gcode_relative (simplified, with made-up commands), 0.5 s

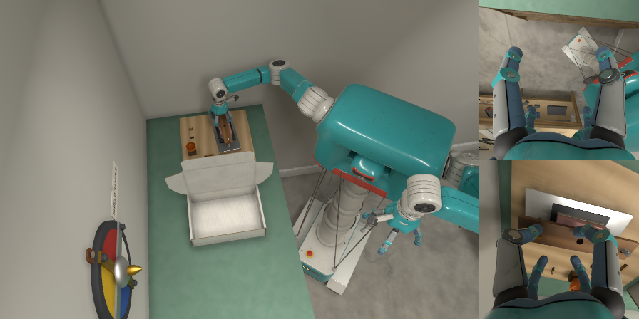R 50 -702 957, 0 -1 -100, 97 24 -1, 64, tips 0 -41 124, 37 0 123, 0 36 123, -36 0 123. L 400 121 1387, 0 0 -100, 0 -100 0, 126, tips 0 73 123, 73 0 123, 0 -73 123, -73 0 123. Base. Camera 901 -24 2310, -44 -30 -85, -53 85 -2

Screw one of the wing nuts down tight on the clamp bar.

T1 G91 G1 X5.7 Y-24.7 Z-0.5 A0.1 B0.3 C6.8 S58.4
T1 M100 (thumb) 0.0 4.1 -1.2
